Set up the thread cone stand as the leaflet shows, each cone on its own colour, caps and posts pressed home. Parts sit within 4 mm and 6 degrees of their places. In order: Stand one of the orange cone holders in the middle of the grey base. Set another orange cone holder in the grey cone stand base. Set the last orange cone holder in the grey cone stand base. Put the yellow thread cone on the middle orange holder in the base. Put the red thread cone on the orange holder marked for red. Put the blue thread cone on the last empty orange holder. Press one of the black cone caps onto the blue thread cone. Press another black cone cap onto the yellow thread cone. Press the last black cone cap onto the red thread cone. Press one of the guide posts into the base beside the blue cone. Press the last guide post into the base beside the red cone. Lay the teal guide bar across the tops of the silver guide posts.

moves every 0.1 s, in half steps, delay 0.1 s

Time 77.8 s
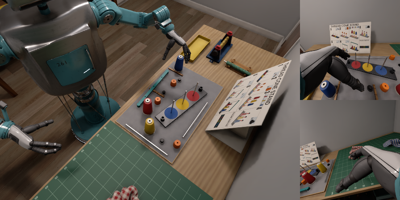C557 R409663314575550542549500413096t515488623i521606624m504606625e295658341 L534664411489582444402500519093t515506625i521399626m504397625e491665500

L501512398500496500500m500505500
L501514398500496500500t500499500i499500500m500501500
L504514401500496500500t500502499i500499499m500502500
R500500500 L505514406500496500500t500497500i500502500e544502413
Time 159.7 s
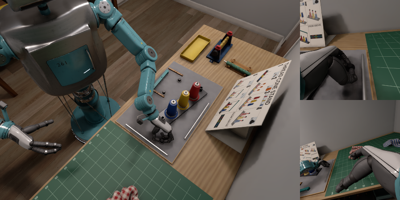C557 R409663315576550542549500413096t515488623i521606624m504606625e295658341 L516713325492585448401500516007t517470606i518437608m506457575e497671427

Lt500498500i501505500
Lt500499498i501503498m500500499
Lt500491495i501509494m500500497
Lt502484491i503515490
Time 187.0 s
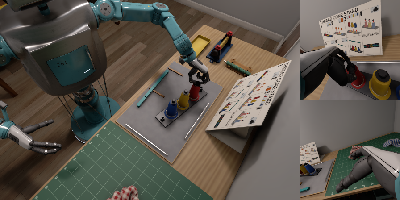C557 R409663315576550542549500413096t515488623i521606624m504606625e295658341 L563683391496592462401500511007t517469606i519438608m506455562e513643481

Lt500505501i500497500
Lt500504500
hold
Lt499502500
hold
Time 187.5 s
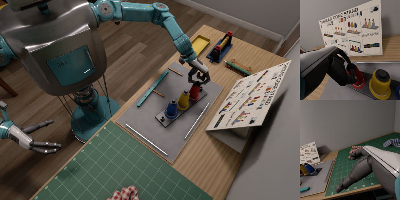C557 R409663315576550542549500413096t515488623i521606624m504606625e295658341 L563683391496592462401500511014t517473606i519435608m506455562e513643481

Lt499501500
Lt500498500
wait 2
L499474510t501500500i499499500m500501505
L498450514501504498500i498499500m500502507
L484444497501518496500m500501508
L467458472503530497500m500500506
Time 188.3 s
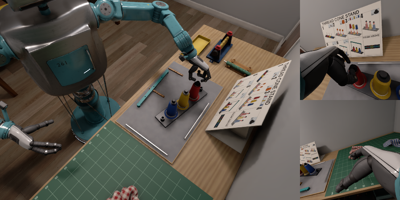C557 R410663315575550542549500413096t515488623i521606624m504606625e295658341 L562678393496593462401501512012t517472606i518434608m506456567e513640483

L458470457504538495500m500500505
L456476452502540492500
L456480450502540492500
L456484450502538494500t500499500i500501500
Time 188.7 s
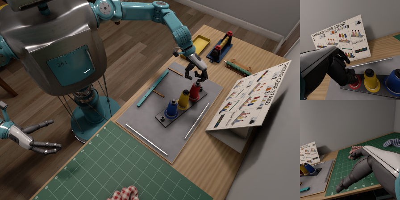C557 R409663315575550542549500413096t515488623i521606624m504606625e295658341 L554671386491594466407504536012t518473606i517434608m506457573e514640480

L456492450502538494500
L456498450502540494500e507508469
L456504450502540494500
L454510451504538495500
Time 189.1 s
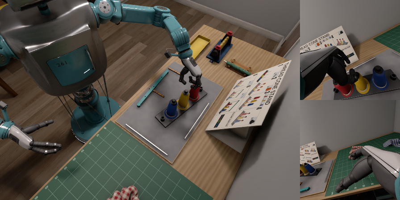C557 R409663315575550542549500413096t515488623i521606624m504606625e295658341 L544669374486595472423508564011t518472606i517434608m506457574e516643472

L454514449504538495500
L454514449502538492500
L454516449502538492500
L454516449502540494500
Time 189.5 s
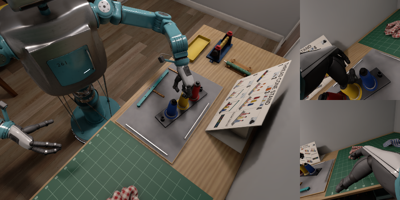C557 R409663315575550542549500413096t515488623i521606624m504606625e295658341 L534672364484596478444509583011t518472606i517434608m506457574e516647463

L454516449502540494500
L454514449502538494500
L454516451502538492500
L454516451504538493500
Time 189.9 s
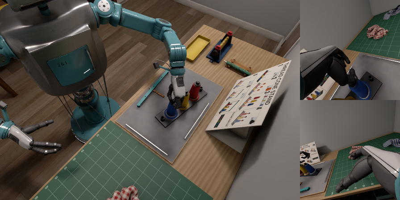C557 R409663315575550542549500413096t515488623i521606624m504606625e295658341 L525675355482597484467510594011t518472606i517434608m506457574e516650454

L454516451504538495500t500498499i500502499
L454518449502538494500t500499500i500501500
L458524452502540492500
L460528457502540492500t500501500
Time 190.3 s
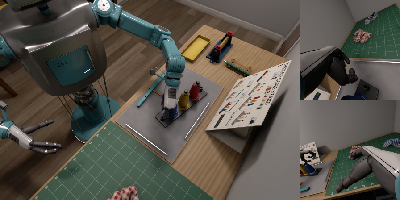C557 R409663315575550542549500413096t515488623i521606624m504606625e295658341 L516678345483598491495508599009t518471606i518435607m506457574e514651442

L464536460502538494500t500500501
L465544463502538494500t500500501
L466550465504538493500t500499500
L468552466502538492500
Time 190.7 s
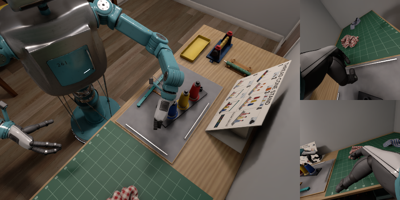C557 R409663315575550542549500413096t515488623i521606624m504606625e295658341 L507687336487599498527506596010t518471607i517435608m506457574e508653426

L470552466502538492500i500501500
L470552468502538492500
L474546469502536494500
L478540475502530494500
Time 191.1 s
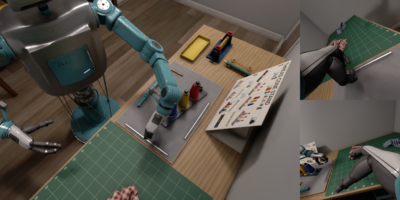C557 R409663315575550542549500413096t515488623i521606624m504606625e295658341 L501697330491600502549503587009t518470606i518436608m506457574e502654416

L486522485501516496500
L495508496501506498500
hold
hold
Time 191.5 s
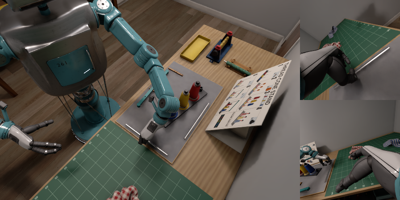C557 R409663315575550542549500413096t515488623i521606624m504606625e295658341 L498702326494600504561500579009t518470606i518436608m506457574e496652409

hold
L498522501t500499500i500501500
L496542505501498498500t500497499i501504499m500500499
L494548507t500499499i500502499m500500501
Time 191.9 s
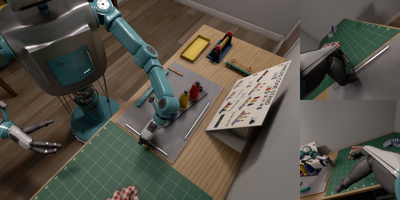C557 R409663315576550542549500413096t515488623i521606624m504606625e295658341 L498705327494600504561500579008t518470606i518436608m506457574e496653409

L494540505t500497499i500504499m500500499
L495534503t500501501i500499501m500500501
L498528501t500501501
L499516502
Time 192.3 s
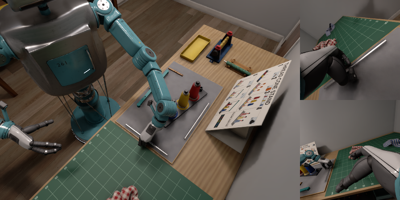C557 R409663315575550542549500413096t515488623i521606624m504606625e295658341 L497713328495600504561500580005t518468606i518438608m506457574e494657409

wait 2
L500502500
Lt500495500i500505500
hold
Li500505500
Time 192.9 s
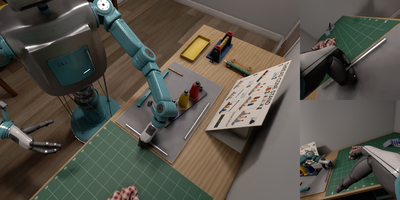C557 R409663315576550542549500413096t515488623i521606624m504606625e295658341 L497714328495600504561500580005t518468606i518438608m506457574e494657409

Lt500498500i501505500
Li501505500
Lt500500498i500503498
Lt501493494i501508494m500500497
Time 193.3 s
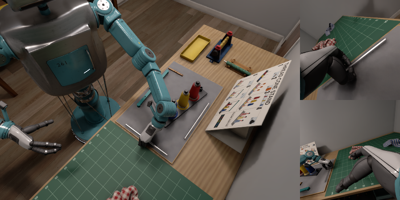C557 R409663315576550542549500413096t515488623i521606624m504606625e295658341 L497714327495600504561500580000t518465607i519443608m506457574e494657409

Lt502485490i503514490
Lt502484491i503514491m500500497
L500500500t502484492i503516491m500500497
Lm500500497
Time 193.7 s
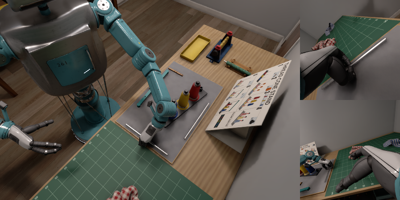C557 R409663315576550542549500413096t515488623i521606624m504606625e295658341 L497714328495600504561500580000t518463604i519444607m506457571e494657409

Lt502484491i503517490m500500497
Lm500500497
L499498502
L501476502499500498500m500500497
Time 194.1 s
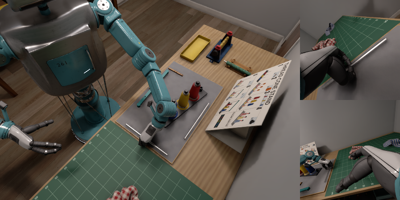C557 R409663315576550542549500413096t515488623i521606624m504606625e295658341 L497714328495600504560500580000t518463605i519445608m506457568e494657409

L505452506494498492500e530492532
L507442510489498480500e543494554
L511448520483496472500i503516488m500499498e547500566
L512454524480496467500
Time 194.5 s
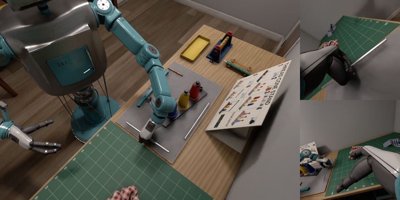C557 R409663315576550542549500413096t515488623i521606624m504606625e295658341 L498706329502600500560499580000t518463605i519445608m507457565e499656415

L512454524480496467500
L512452522480496467500
L512454522478496467500
L512454522478496467500
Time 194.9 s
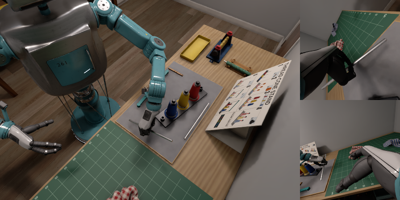C557 R409663315576550542549500413096t515488623i521606624m504606625e295658341 L503695334529595485556496583000t518463605i519445608m507455563e509656431

L512456522480496467500
L513456520481496465500
L515456521481496465500
L514456523481496465500
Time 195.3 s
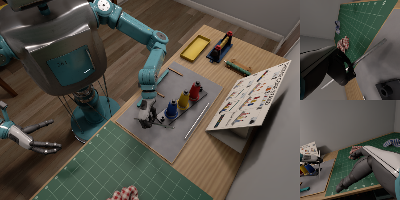C557 R409663315576550542549500413096t515488623i521606624m504606625e295658341 L506687337549583474553496585000t518463605i519445608m507455563e511655438

L514458523480496467500
L515458521480496467500
L517458522481494465500
L517458522481494465500
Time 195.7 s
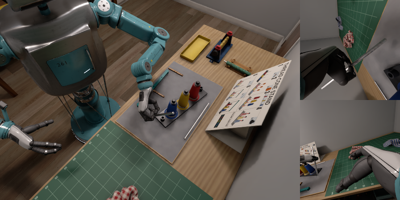C557 R409663315576550542549500413096t515488623i521606624m504606625e295658341 L509677341568565465549496587000t518463605i519445608m507455563e513655445

L517460520479496465500
L517464520479496465500
L519472522481496465500
L522486525480494467500
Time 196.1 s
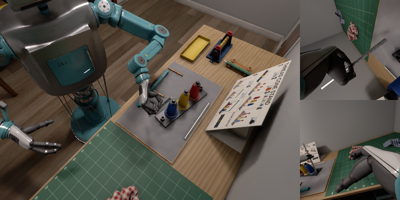C557 R409663315575550542549500413096t515488623i521606624m504606625e295658341 L514668346582540460545497589000t518463605i519445608m507455563e513657451

L524502526480494467500
L522516525482496470500
L519522522486498475500
L513516514492498485500
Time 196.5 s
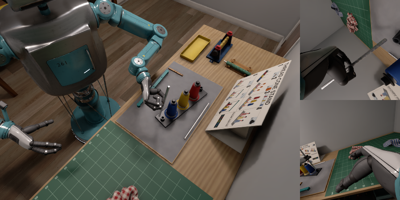C557 R409663315575550542549500413096t515488623i521606624m504606625e295658341 L518666351590515459542500591000t518463605i519445608m507455563e510661460

hold
hold
L499500498501500498500
hold
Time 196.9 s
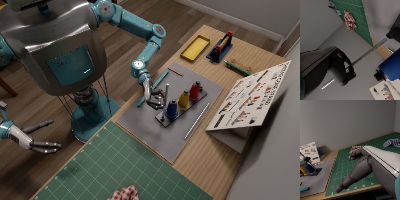C557 R409663315575550542549500413096t515488623i521606624m504606625e295658341 L520668353591507459541500591000t518463605i519445608m507455563e509663462

L500500500500500500500
L500504500
L500514500
L500522500e498502501
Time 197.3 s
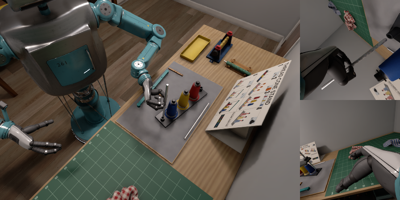C557 R409663315575550542549500413096t515488623i521606624m504606625e295658341 L520668352591507459541500591000t518463605i519445608m507455563e509663462

L500522500
L500516500
hold
hold
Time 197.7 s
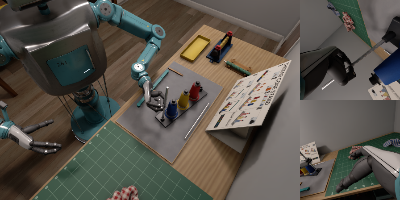C557 R409663315576550542549500413096t515488623i521606624m504606625e295658341 L520672352591507459541500591000t518463605i519445608m507455563e508664462

hold
L500512500
L500524500
L500528500
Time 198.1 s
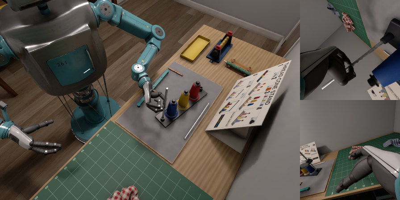C557 R409663315576550542549500413096t515488623i521606624m504606625e295658341 L520674352591507459541500591000t518463605i519445608m507455563e508665462

L500522500
L500520500t502484491i503517487m500499499
L499524502
L499524502
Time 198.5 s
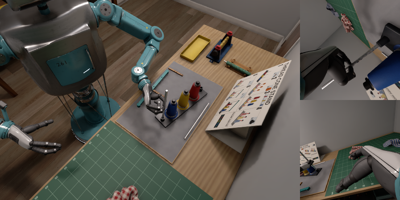C557 R409663315576550542549500413096t515488623i521606624m504606625e295658341 L520677352591506459541501591000t517463605i519445608m506455563e507667463

hold
L500520500
Lt504483490i503516489
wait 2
L500504500
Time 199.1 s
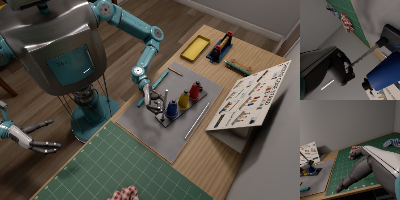C557 R409663315576550542549500413096t515488623i521606624m504606625e295658341 L520678352591506459541501591000t515463605i519445608m506455562e506667463

L500492500
L500490500
hold
hold
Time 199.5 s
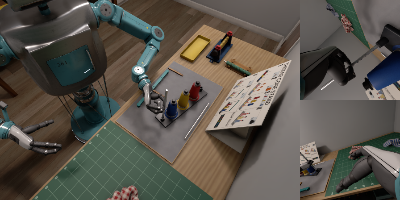C557 R410663315575550542549500413096t515488623i521606624m504606625e295658341 L520677353591507459541500591000t517463606i519445608m506455562e507666463

hold
L500496500
L500500500t502487492i503513491
Lt501496498i501505498
Lt500501500i500499500
Lt500501500
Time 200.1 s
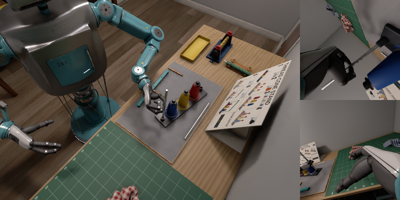C557 R409663315576550542549500413096t515488623i521606624m504606625e295658341 L520677352591507459541500591000t518464606i519445608m506455562e507667463

Lt500502500i500498500
Lt500502500i500498500
Lt500504501i500496500
Lt500503500
Lt500501500i499497500m500501503
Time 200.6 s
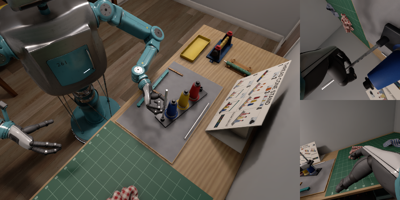C557 R409663315575550542549500413096t515488623i521606624m504606625e295658341 L520677352591507459541500591006t518468606i519440608m506455562e507666463

Lt500499500m500502507
Lm500502507
Lm500501507
Lm500500505
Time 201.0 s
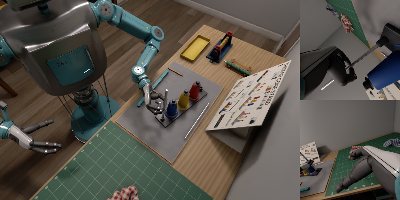C557 R409663315576550542549500413096t515488623i521606624m504606625e295658341 L520677353591507459541500591005t518468606i518439608m507457569e507666463

Lm500500502
Lm500500502
hold
L496500501t500503500i500497499m500499502
L491498504
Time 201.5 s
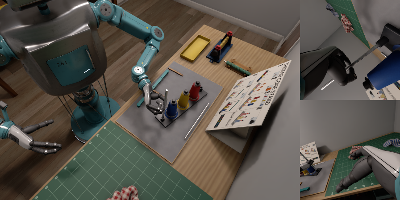C557 R409663315576550542549500413096t515488623i521606624m504606625e295658341 L520677353591507459541500591004t518468606i518438608m507457574e507666463

L486496506t500505500i500495499
L483494508i499496500
L471490512499500502500
L453480520499498504500t500502500
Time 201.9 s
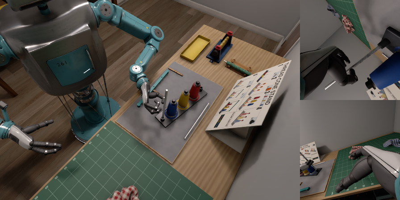C557 R409663315575550542549500413096t515488623i521606624m504606625e295658341 L516676354591507459541500591013t518473606i517433607m507456575e506667464

L456452523497494510500
L477416514497486518500e515484471
L498392508495482526500t499500500e523474450
L508384502494480529500e520470437
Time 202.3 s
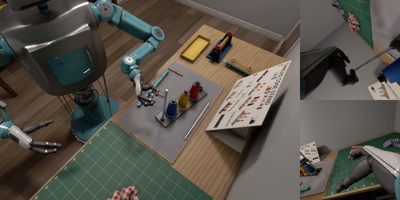C557 R409663315576550542549500413096t515488623i521606624m504606625e295658341 L510664358592515465535506594014t518474606i517432607m507456575e507666461

L512384503494480529500t500499500i500501500m500500499e517468428
L512382503494480529500t500497499i500503499m500500498e515460419
L512386501494480529500t500499500i500501500m500501500e511454414
L512386501493480531500m500500501
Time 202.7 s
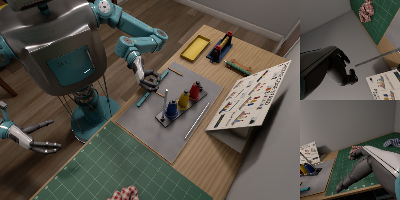C557 R409663315575550542549500413096t515488623i521606624m504606625e295658341 L512640359591534477519516597012t517472606i517434607m507456573e511659447

L511410505493478531500
L512450510493478531500
L524498509493478531500
L548542508493478531500
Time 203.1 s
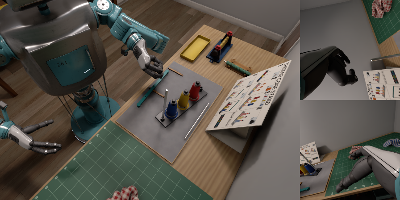C557 R409663314576550542549500413096t515488623i521606624m504606625e295658341 L515626361584553488500523597012t517472606i517434607m507456575e511650431

L572562502493478531500
L592558493491480531500
L603548489492480529500t500499500i500501500m500500499
L606544487494480529500t501497499i501503499m500500498
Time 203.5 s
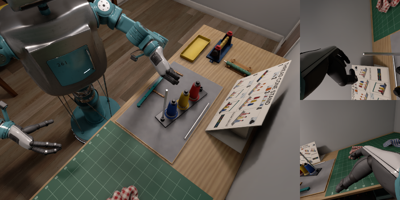C557 R409663315576550542549500413096t515488623i521606624m504606625e295658341 L530638361571571497479525595012t517472606i517434607m507456575e510655435

L608542488494480529500t500499500i500501500m499500500
L608542488492480529500
L608544488492480527500m500500501
L606546487492480527500
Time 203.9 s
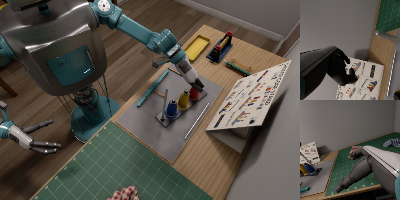C557 R409663315576550542549500413096t515488623i521606624m504606625e295658341 L552647358553585503460523589010t517471606i518435607m506456574e510655435

L592552485492480529500
L570564483491480531500
L541578481494480529500i500501500
L509590478494480529500
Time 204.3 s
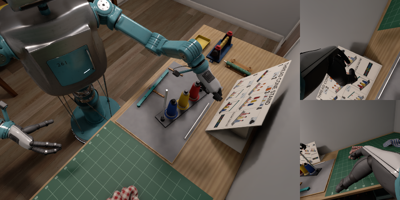C557 R409663315576550542549500413096t515488623i521606624m504606625e295658341 L568660355532595504443516581010t517471606i517435607m506456574e509652429

L484600475492480529500t500499500
L474604476492480529500
L471604477494480529500
L469604476494480529500
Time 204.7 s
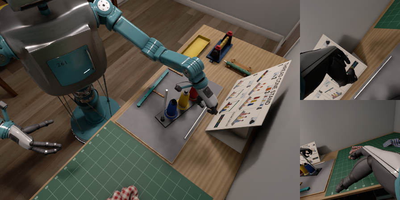C557 R409663315575550542549500413096t515488623i521606624m504606625e295658341 L564681350510599503429505571009t517471606i518435607m506456574e505656424

L471598477495482526500
L476584481494484521500
L483558487496488515500
L491528495
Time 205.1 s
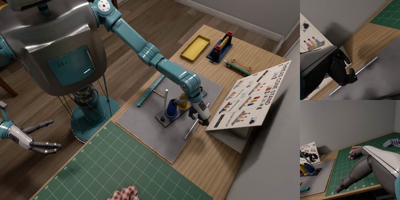C557 R409663315575550542549500413096t515488623i521606624m504606625e295658341 L558700346492600499421494561009t517470606i518435607m506456574e500660420

L498506499499500502500
hold
L500498500
L500502500t500499500i500501500
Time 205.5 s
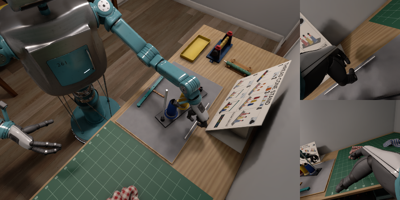C557 R409663315575550542549500413096t515488623i521606624m504606625e295658341 L557702346490600498421493560009t517470606i518435607m506456574e499661419

L497520497t500498499i500502499
L495540494t500499500i500502500
L496546493t501498499i501502499
L496540493t500500501i500500501
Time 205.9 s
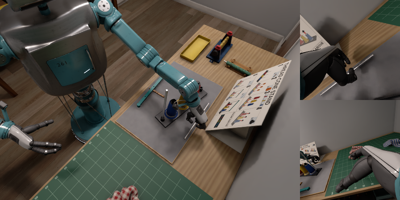C557 R409663315575550542549500413096t515488623i521606624m504606625e295658341 L556707345490600499421493560007t517469606i518437607m506456574e499661418

L495534494t500498500i500502500m500500499
L497528497t500500501i499500501m499500500
Lm500500501
L500504500t500501500i500499500m500500501
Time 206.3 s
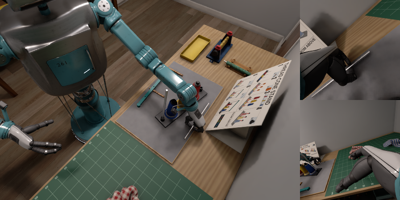C557 R409663315576550542549500413096t515488623i521606624m504606625e295658341 L556714344490600498421493560006t517468606i518438608m506456574e497662417

hold
Lt500495500i500505500
L500502500t500495500i500504500
Lt500496500i500505500
Lt500498500i500505500
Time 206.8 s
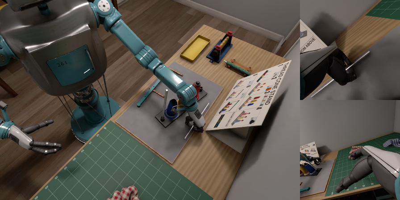C557 R409663315576550542549500413096t515488623i521606624m504606625e295658341 L556714344490600498421493560002t517465606i518440608m506456574e497662417

hold
Lt500500499i500502499
Lt502493495i502508495m500500497
Lt502486491i503514491
